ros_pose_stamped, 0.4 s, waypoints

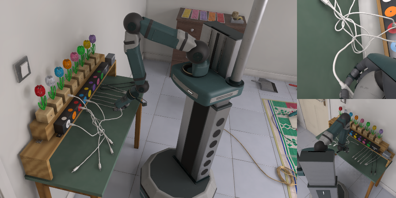R 362 -250 61, -9 -46 -88, 100 -6 -7, 1, tips 18 34 106, 19 56 108, 7 45 64. Base. Camera 877 855 1040, -44 -68 -59, -86 50 7
pose: {position: {x: 0.3617, y: -0.2497, z: 0.0605}, orientation: {x: 0.701, y: 0.670, z: -0.199, w: 0.141}}
gripper: {position: 0.0010}
thumb: {thumb_x: 0.0177, thumb_y: 0.0341, thumb_z: 0.1063}
index: {index_x: 0.0191, index_y: 0.0557, index_z: 0.1079}
middle: {middle_x: 0.0066, middle_y: 0.0445, middle_z: 0.0636}
base: {forward: 0.0000, left: 0.0000, turn_left: 0.000}

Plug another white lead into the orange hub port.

pose: {position: {x: 0.3767, y: -0.2286, z: 0.1626}, orientation: {x: 0.630, y: 0.737, z: -0.230, w: 0.081}}
gripper: {position: 0.0001}
thumb: {thumb_x: 0.0177, thumb_y: 0.0391, thumb_z: 0.1033}
index: {index_x: 0.0198, index_y: 0.0486, index_z: 0.1038}
middle: {middle_x: 0.0066, middle_y: 0.0445, middle_z: 0.0640}
